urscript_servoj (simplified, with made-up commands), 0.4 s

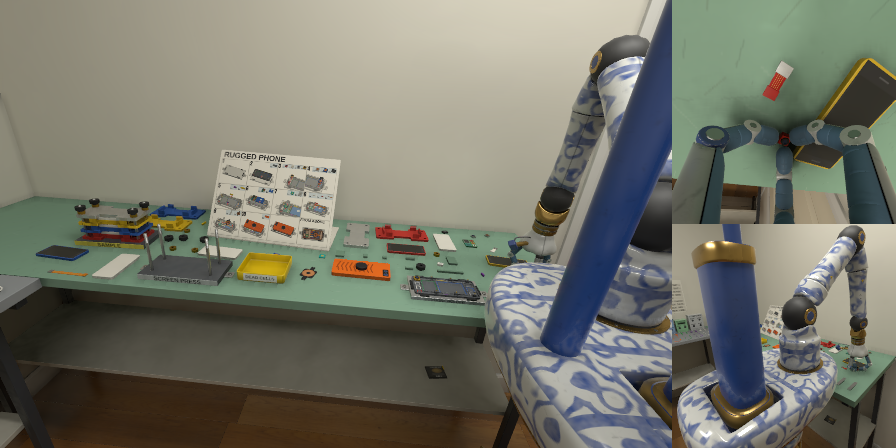R joints 8 40 -2 130 25 4 -23, 426 -57 3, 12 -1 -99, 97 -19 12, 15, tips 0 -15 134, 14 7 133, -14 8 133. Torso joints 589. Base. Camera -466 471 504, 92 5 -40, 8 -100 5
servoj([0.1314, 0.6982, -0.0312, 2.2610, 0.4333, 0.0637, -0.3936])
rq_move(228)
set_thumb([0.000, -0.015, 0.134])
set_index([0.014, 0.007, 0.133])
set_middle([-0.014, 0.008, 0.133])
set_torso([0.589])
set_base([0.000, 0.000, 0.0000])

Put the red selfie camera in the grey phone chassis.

rq_move(255)
set_thumb([0.000, -0.012, 0.132])
set_index([0.009, 0.006, 0.131])
set_middle([-0.010, 0.006, 0.131])
set_base([0.000, 0.000, 0.0001])
